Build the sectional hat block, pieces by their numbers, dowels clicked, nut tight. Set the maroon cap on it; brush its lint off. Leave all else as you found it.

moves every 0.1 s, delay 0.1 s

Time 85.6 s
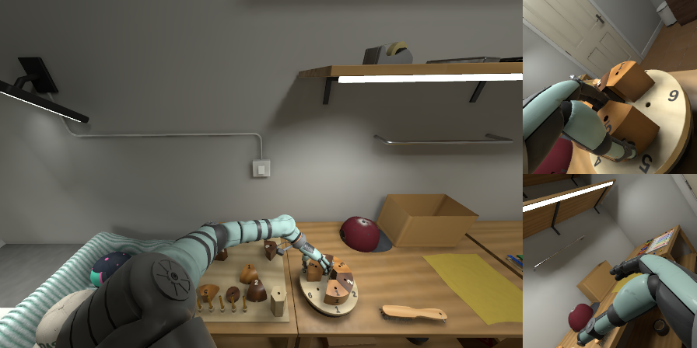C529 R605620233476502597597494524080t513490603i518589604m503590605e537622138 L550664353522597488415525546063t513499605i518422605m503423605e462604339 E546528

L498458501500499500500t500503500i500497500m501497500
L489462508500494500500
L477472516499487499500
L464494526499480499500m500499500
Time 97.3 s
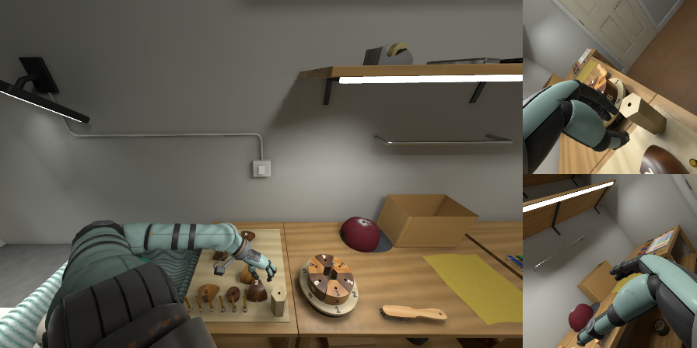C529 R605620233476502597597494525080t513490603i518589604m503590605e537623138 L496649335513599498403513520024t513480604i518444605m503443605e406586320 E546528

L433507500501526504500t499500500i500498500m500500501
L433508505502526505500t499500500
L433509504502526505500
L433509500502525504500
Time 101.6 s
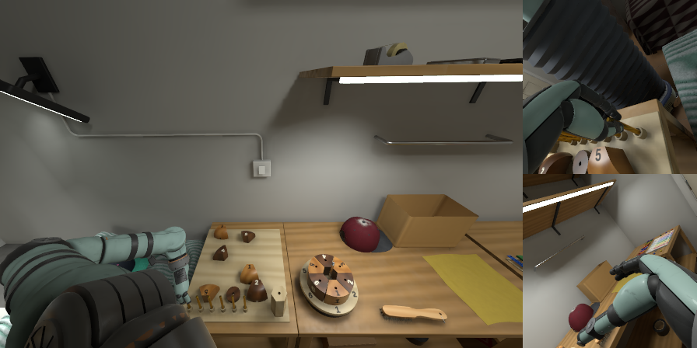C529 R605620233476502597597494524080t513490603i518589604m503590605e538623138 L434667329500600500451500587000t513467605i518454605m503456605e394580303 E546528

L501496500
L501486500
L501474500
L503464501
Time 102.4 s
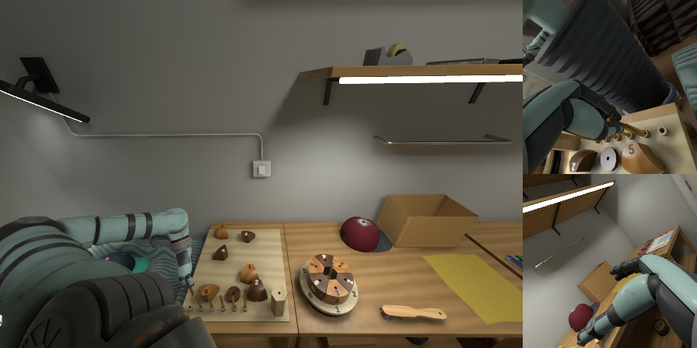C529 R605620233476502597597493524080t513490603i518589604m503590605e538623139 L441649335500600500452500588000t513467605i518454606m503456605e393569306 E546528

L558490526500502499500
L562492517500502499500
L564491509500501499500
L564491501500501499500
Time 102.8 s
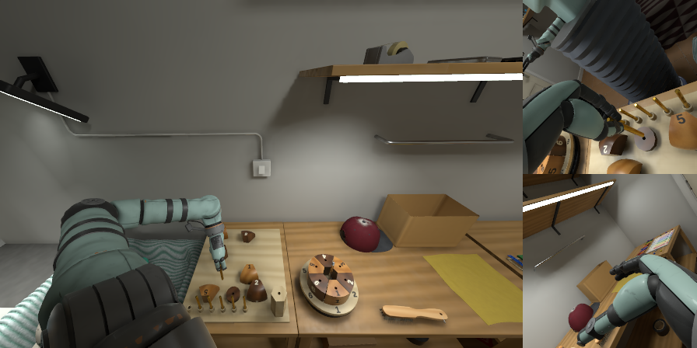C529 R605620232476502597597494524080t513490603i518589604m503590605e537622138 L466644343499600499455500589000t513467605i518454606m503456605e405572323 E546528

L564491495500502499500
L564491494500502498500
L564492495500502498500
L565492496499502499500
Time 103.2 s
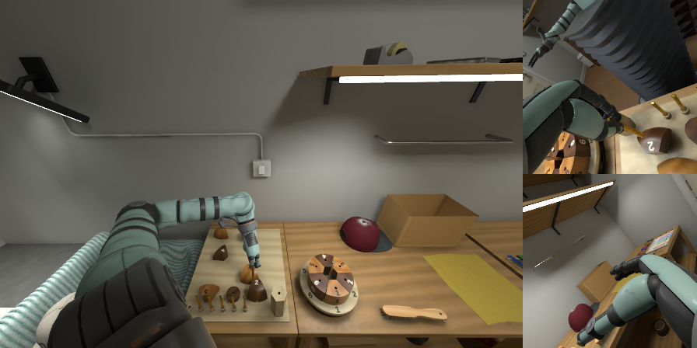C529 R605620233476502597597494524080t513490603i518589604m503590605e537622138 L494641343500600499457501590000t513467605i518454606m503456605e421582334 E546528

L565492496499502499500
L565492493
L564492491500502499500
L564492489500503498500
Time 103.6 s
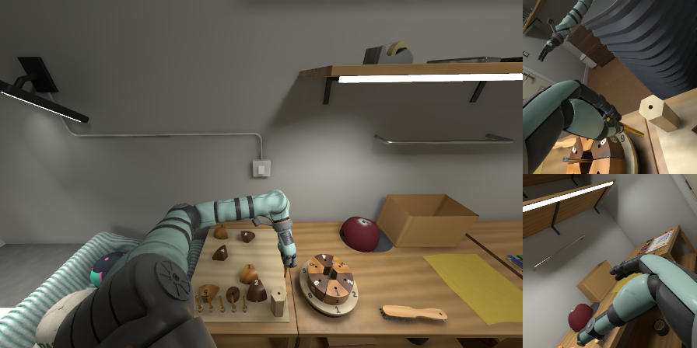C529 R605620233476502597597494524080t513490603i518589604m503590605e537622138 L522638340500600498460502592000t513467605i518454606m503456605e444591342 E546528

L563493488500502498500
L562494487500502499500
L558495488500502499500
L546496490500502498500
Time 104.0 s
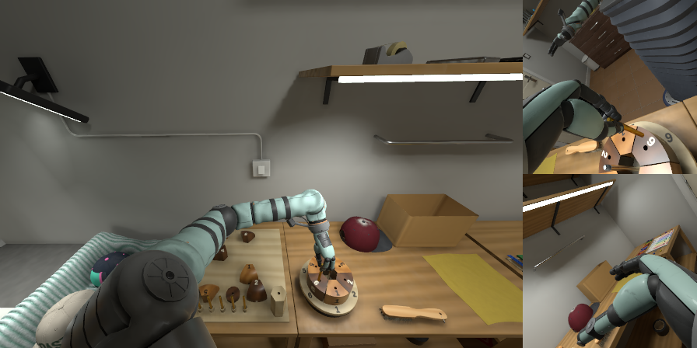C529 R605620233476502597597494524080t513490603i518589604m503590605e537622138 L550636336501600497464503593000t513467605i518454606m503456605e470594344 E546528

L532497492
L515498495501501499500
L503498497
L499498499500500499500
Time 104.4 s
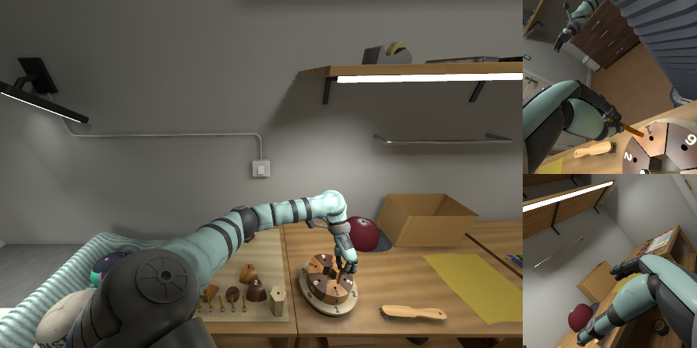C529 R605620233476502597597494524080t513490603i518589604m503590605e536622138 L561635334502600498466503594000t513467605i518454606m503456605e484593342 E546528

hold
L499500500
L499507501499500501500
L498512502497500501500
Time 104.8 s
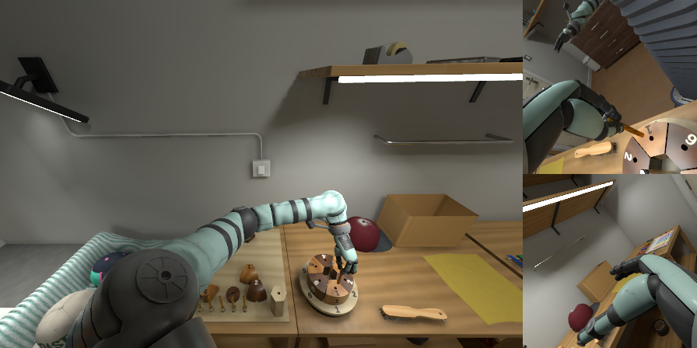C529 R605620233476502597597494524080t513490603i518589604m503590605e537623138 L561636334502600497466503594000t513467605i518454606m503456605e485594341 E546528

L498508501
Lt500495499
hold
hold
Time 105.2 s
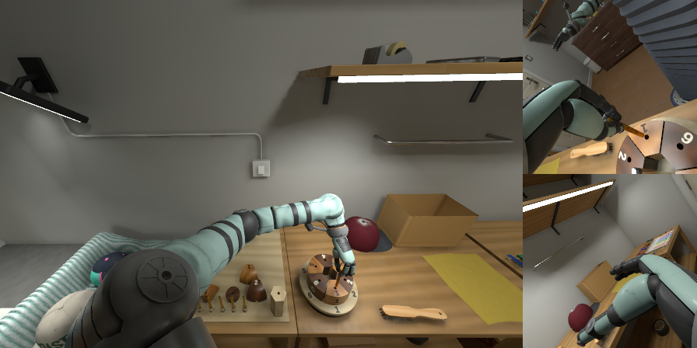C529 R605620233476502597597494525080t513490603i518589604m503590605e537622138 L561639334501600494465506594000t512467605i518454606m503456605e486595340 E546528

hold
hold
L498498499
hold
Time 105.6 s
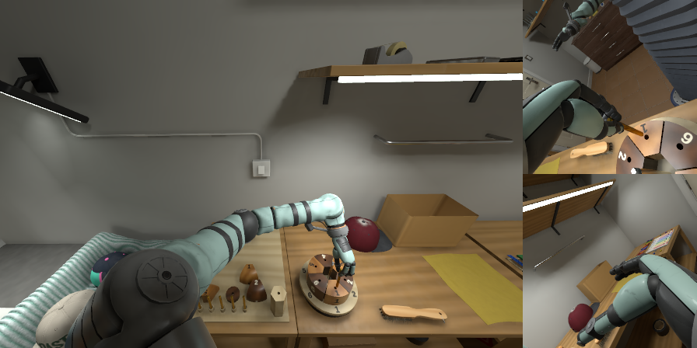C529 R605620233476502597597494525080t513490603i518589604m503590605e537623138 L561639334501600495465506594000t512467605i518454606m503456605e486595340 E546528

L498498500
hold
L499498499500500501500
L499499499
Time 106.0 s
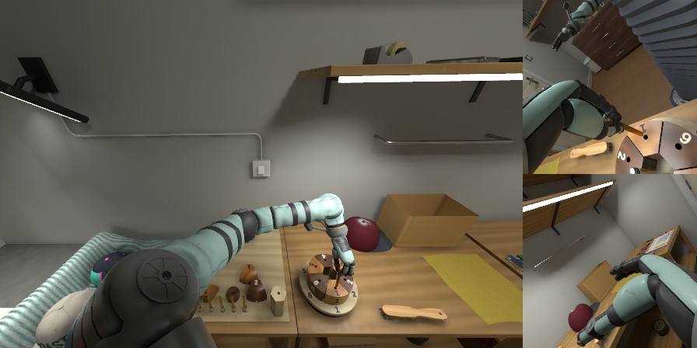C529 R605620233476502597597494525080t513490603i518589604m503590605e537623138 L560639334501600495465505594000t512467605i518454606m503456605e485595340 E546528

L500503500
L500507501
L499508501
L499507500
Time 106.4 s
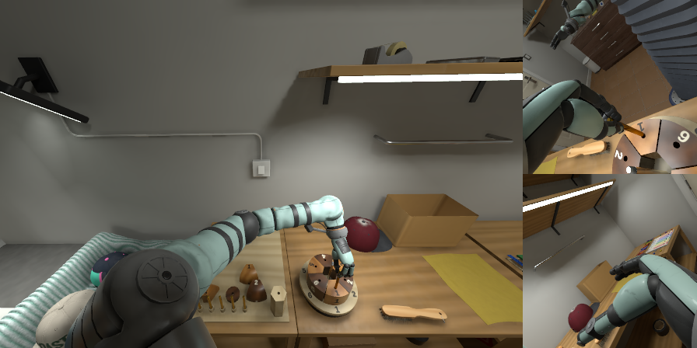C529 R605620233476502597597494524080t513490603i518589604m503590605e537623138 L561642335500600495465505594000t512467605i518454606m503456605e486596340 E546528

L499506499
L499506499
hold
hold
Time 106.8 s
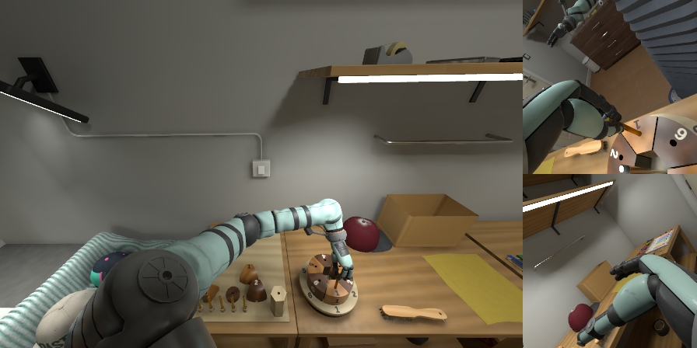C529 R605620233476502597597494525080t513490603i518589604m503590605e537623138 L561645335500600494465505594000t512467605i518454606m503457605e487597339 E546528

Lt500495498m501501500
hold
Lt500496499i500503499m500501500
Lt500499500i500501500m500501500
L499499500t500501500i500499500m500500499
Lt500501500m500499500
Lt500502500i500498500m500497500
Lt500503500i500497500m499497500
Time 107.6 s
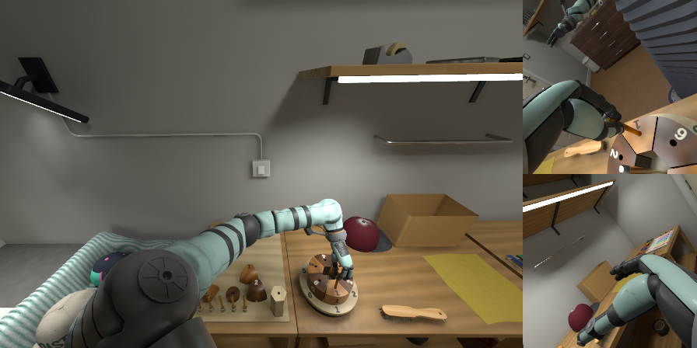C529 R605620233476502597597494524080t513490603i518589604m503590605e537623138 L561645335500600495465505594001t512469605i518453606m503456605e487597339 E546528

Lt500506500i500494500m499492500
Lt500507499i500490499m500489499
Li500494500m500492500
L498491499t500502500i500498500m501497500
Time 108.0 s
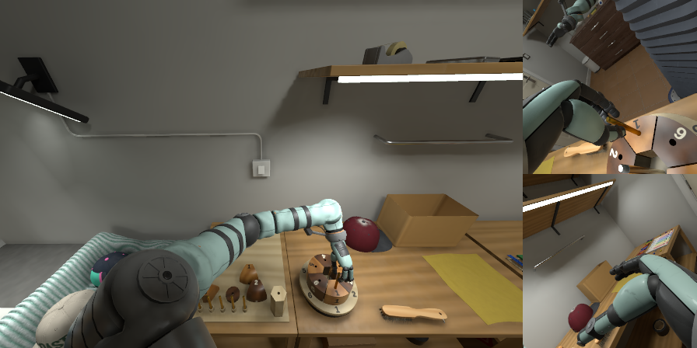C529 R605620233476502597597494525080t513490603i518589604m503590605e537622138 L561645335500600495465505594015t512474605i518446605m503447605e487597339 E546528

L498478499t501503500i500499500m501497500
L486474499500498499500
L464479498500496500500m500498500
L447490497500494500500t500501500
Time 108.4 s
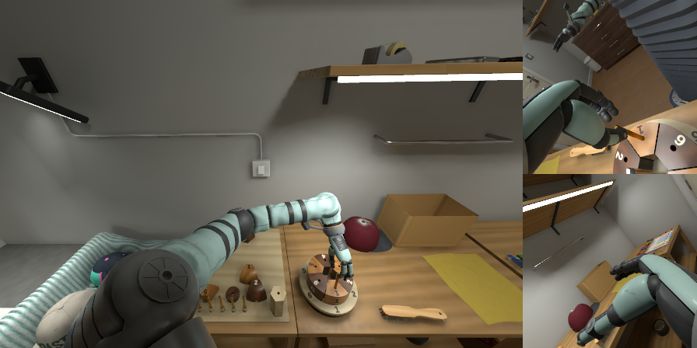C529 R605620233476502597597494525080t513490603i518589604m503590605e536622138 L556637334501600495463505593021t513477604i518444605m504443605e482595341 E546528

L437502497500492500500e432506500
L433510496500492500500
L434513496500492501500
L435514496500492501500
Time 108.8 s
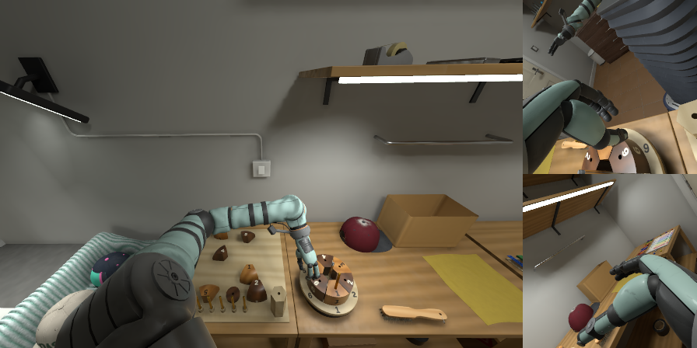C529 R605620233476502597597494525080t513490603i518589604m503590605e537623138 L529639333502600497453504588022t513478604i518444605m503443605e454596342 E546528

L435513495500492501500
L434513495500493501500
L434513496500493501500
L434512496501492501500
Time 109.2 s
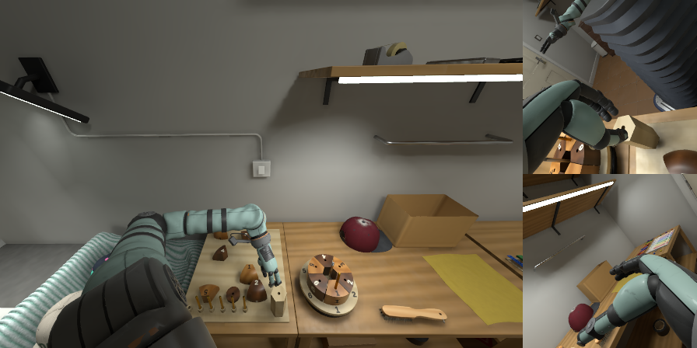C529 R605620233475502597597494525080t513490603i518589604m503590605e537623138 L500645332502600497442503582022t513478604i518444605m503443605e424591334 E546528

L435512496501492501500e454475466
L436513498500492501500
L436513502500492501500
L436512502501493502500
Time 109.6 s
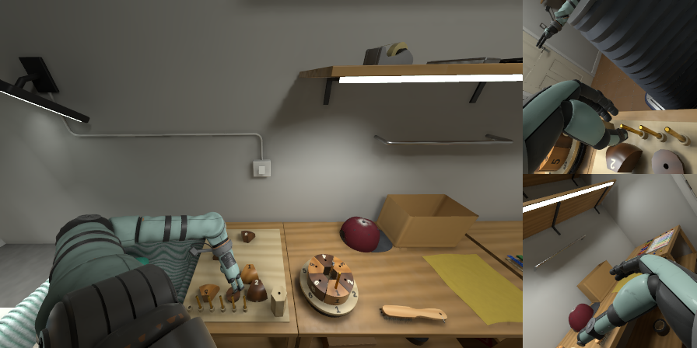C529 R605620233476502597597494525080t513490603i518589604m503590605e538623138 L472651331502600498432503574022t513478604i518444605m503443605e403579318 E546528

L438513498501493502500
L447514494501493501500
L463514493501495501500
L479511495500497501500
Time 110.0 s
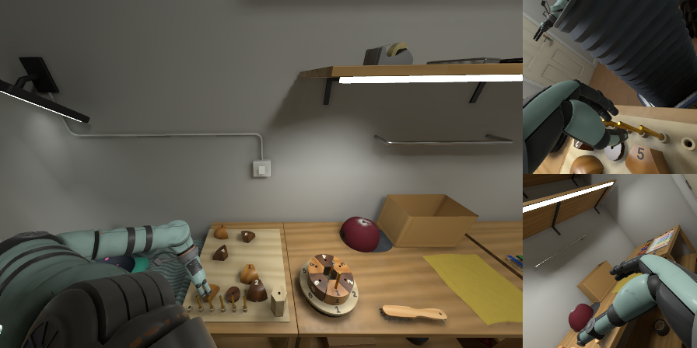C529 R605620233476502597597494525080t513490603i518589604m503590605e538623139 L447657330502600500425501566022t513478604i518444605m503443605e392575302 E546528

L493505498
L500501500500500501500
hold
hold
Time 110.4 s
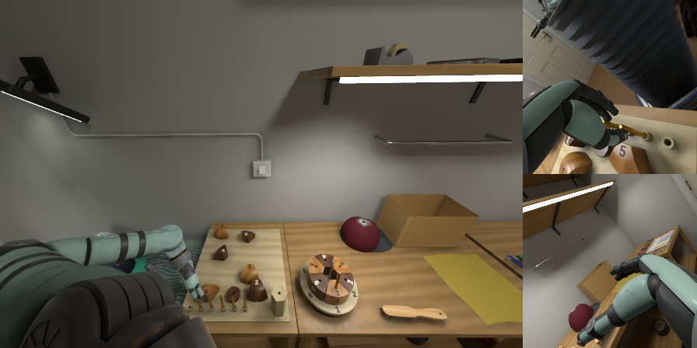C529 R605620233476502597597494525080t513490603i518589604m503590605e538623138 L443660329501600500424501565022t513478604i518444605m503443605e391576298 E546528

hold
hold
L503498500
hold
hold
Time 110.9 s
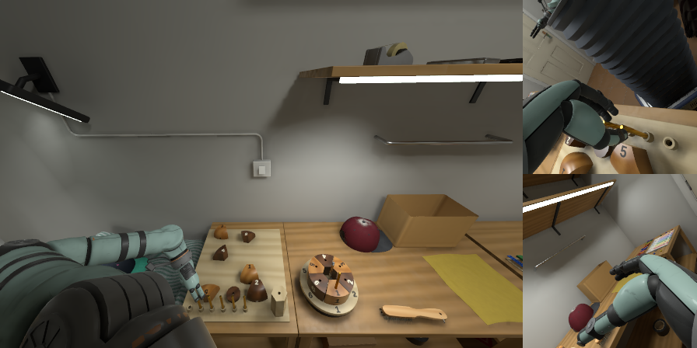C529 R605620233476502597597494524080t513490603i518589604m503590605e538623139 L444659329501600500424501565022t513478604i518444605m503443605e391576299 E546528

hold
L501508501
L501516502
L501515501
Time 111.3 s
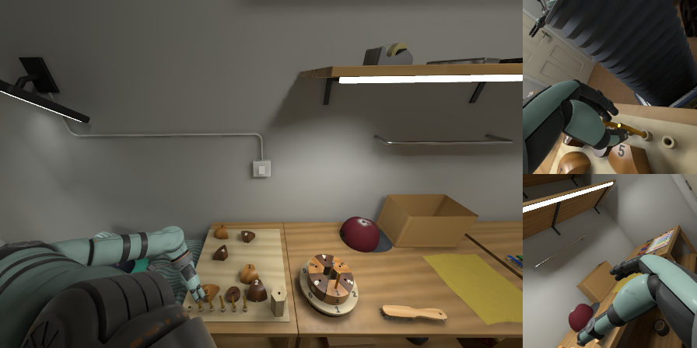C529 R605620233476502597597494524080t513490603i518589604m503590605e538623139 L444662329501600500424501565022t513478604i518444605m503443605e391578299 E546528

L501511500
L501506500
hold
hold
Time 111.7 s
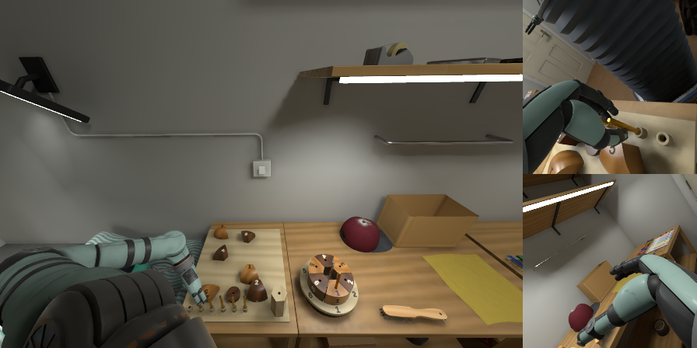C529 R605620233476502597597494525080t513490603i518589604m503590605e538623138 L444667329501600500424501565022t513478604i518444605m503443605e392582299 E546528

Lt500497500i500502500m500502500
Lt500495500i500504500m500504500
L501499500t500495500i500504500m500504500
Lt500495500i500505500m500504500
Lt500496500i500505500m500504500
Lt500496500i500505500m500504500
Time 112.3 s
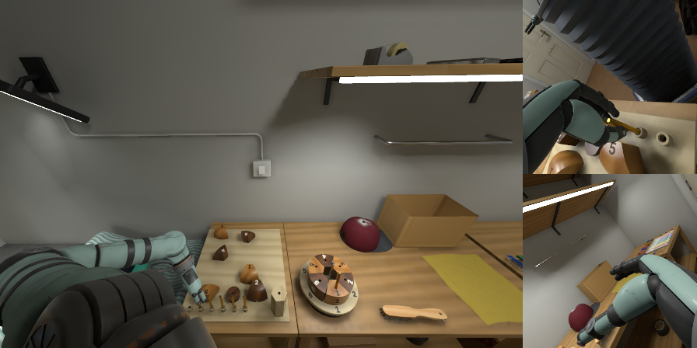C529 R605620233476502597597494524080t513490603i518589604m503590605e538623138 L444667329501600500424501565013t513473604i518448605m503447605e393582299 E546528

Lt500496500i500505500m500505500
Lt500496500i500505500m500505500
Lt500495500i500505500m500505500
Lt499500500i500501500m500505500
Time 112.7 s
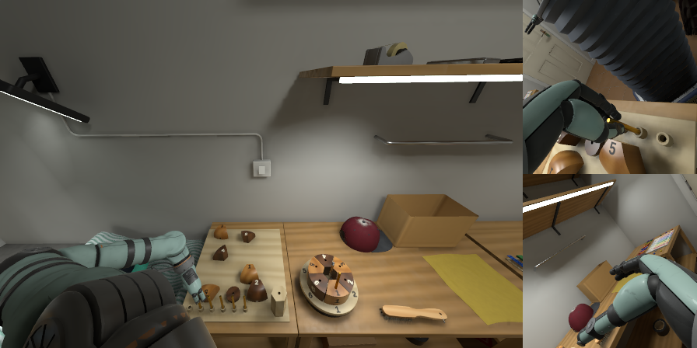C529 R605620233476502597597494524080t513490603i518589604m503590605e538623138 L444667329501600500424501565003t513469605i518453606m503452605e393582299 E546528

Lt500498499i500502499m500501500
Lt500495498i499504498m500500499
Lt501494498
Lm500501499
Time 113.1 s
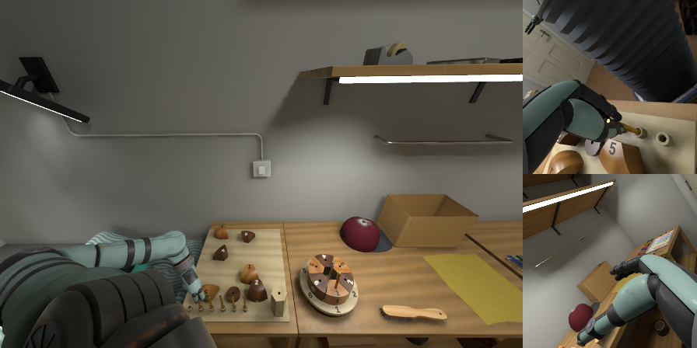C529 R605620233476502597597494524080t513490603i518589604m503590605e538623138 L444667329501600500424501565001t513469605i518455605m503455605e392582299 E546528

hold
hold
L501485500
L501472500
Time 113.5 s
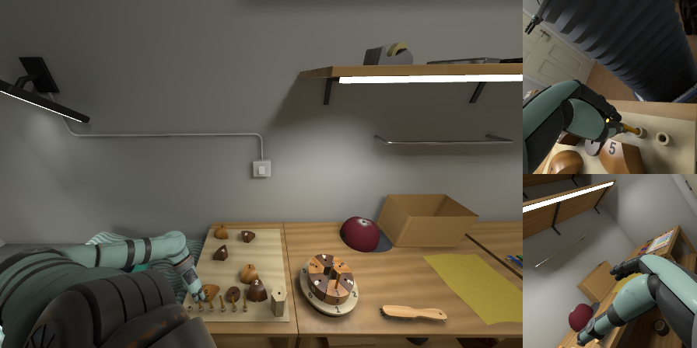C529 R605620233476502597597494524080t513490603i518589604m503590605e538623138 L444667329501600500424501565001t513468604i517455605m503454605e393582299 E546528

L502463501
L506456501499500500500e494476496
L519452504e497492496
L534454507499499500500e502506503
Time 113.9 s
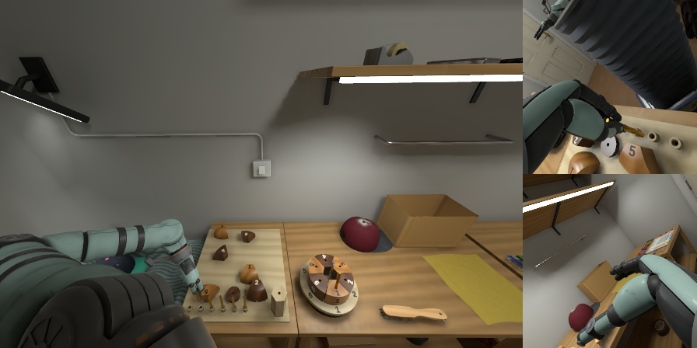C529 R605620233476502597597494524080t513490603i518589604m503590605e538623138 L445652329501600500424501565000t513468604i517455605m503454605e390572298 E546528

L549468506500498500500e510510519
L560482504500497499500e517507533
L565491504499497499500e523505542
L566494505499497499500e531505547
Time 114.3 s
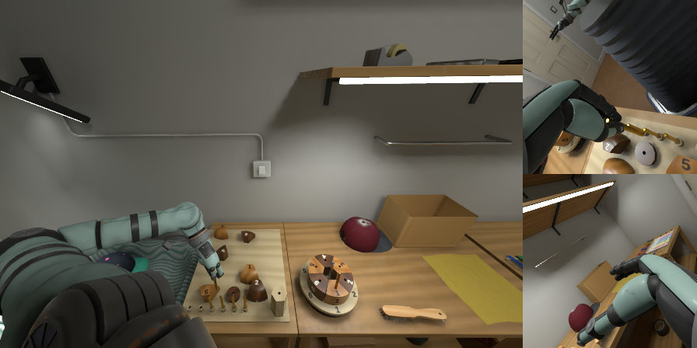C529 R605620233476502597597494524080t513490603i518589604m503590605e538623139 L464638332501600500422501563000t513468604i517455605m503454605e394575306 E546528

L566494505500497498500e534508544
L566493505500497498500e538516540
L565494505500497499500e543524536
L566495506500497499500e549529532
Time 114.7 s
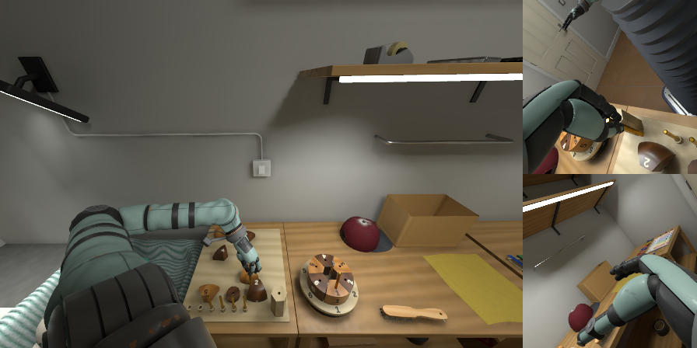C529 R605620233476502597597494524080t513490603i518589604m503590605e537622138 L493635333501600499420502560000t513468604i517455605m503454605e409578325 E546528

L566496506500497498500
L566497505500496498500
L566497505
L566497505501497498500
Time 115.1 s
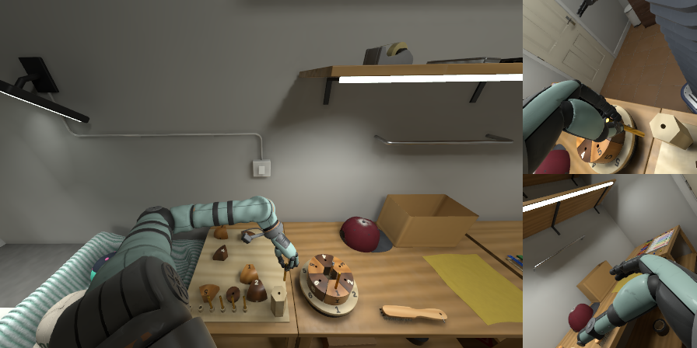C529 R605620233476502597597494524080t513490603i518589604m503590605e537623138 L521635336502600498417503556000t513468604i517455605m503454605e432590338 E546528

L566497505501497498500
L565498504500497499500
L564499504500497499500
L561499504501497499500
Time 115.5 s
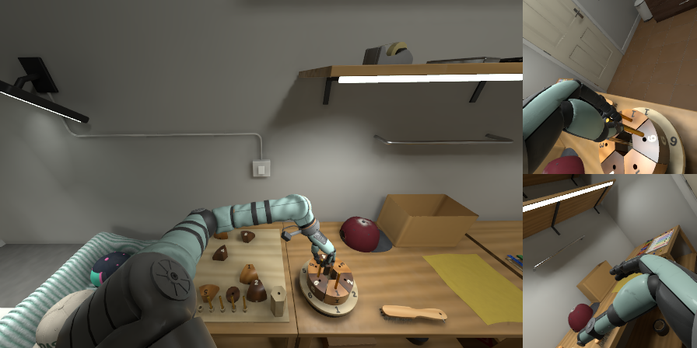C529 R605620233476502597597494524080t513490603i518589604m503590605e537623138 L550634338503600498415503552000t513468604i517455605m503454605e459596343 E546528

L548500503501497499500
L532501502
L516501500
hold
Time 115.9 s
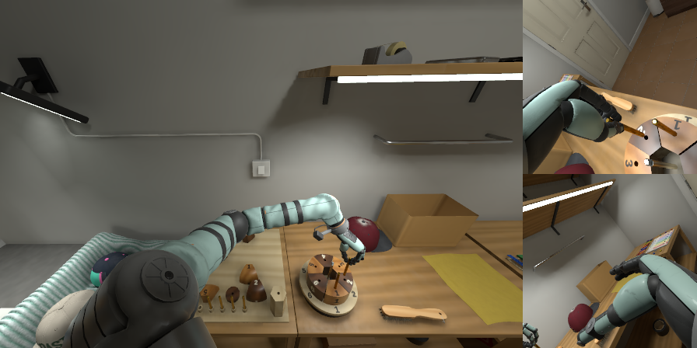C529 R605620233476502597597494524080t513490603i518589604m503590605e536623138 L571635340503600498413504549000t513468604i517455605m503454605e479597341 E546528

hold
hold
L500499500
hold
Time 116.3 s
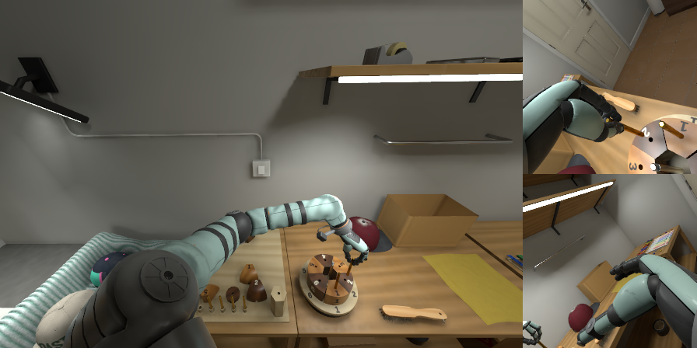C529 R605620233476502597597494524080t513490603i518589604m503590605e537623138 L572635340504600498413504549000t513468604i517455605m503454605e481597341 E546528

L499502500501500499500
L498510501
L498511501500500499500
L499504501t499496499m500502499
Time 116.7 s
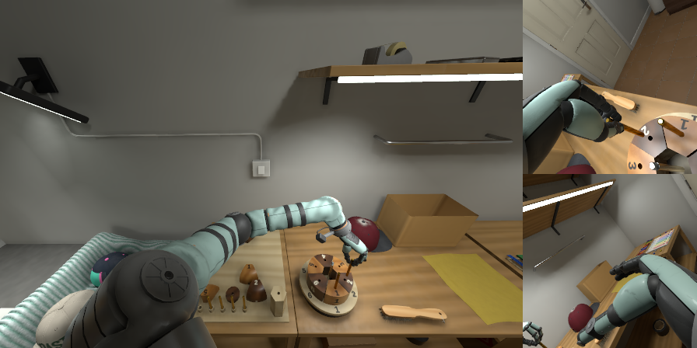C529 R605620233476502597597494525080t513490603i518589604m503590605e537623138 L572638340504600499413504549000t513468604i517455605m503454605e480598340 E546528

hold
hold
hold
hold
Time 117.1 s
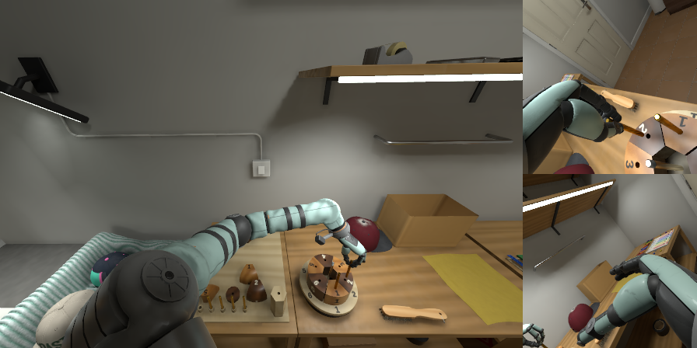C529 R605620233476502597597494525080t513490603i518589604m503590605e537623138 L572639341505600499413505549000t512468604i517455605m503454605e480599340 E546528

L498498499
L497498499
hold
hold
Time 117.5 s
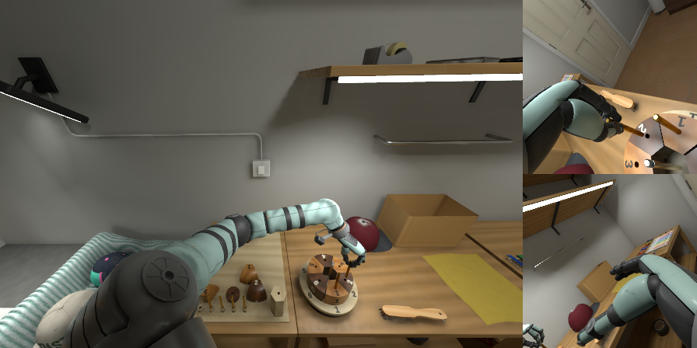C529 R605620233476502597597494525080t513490603i518589604m503590605e537623138 L572639341505600499413505549000t512468604i517455605m503454605e480599340 E546528

hold
L499503498
L498508498t501495499i500502500
L498508499
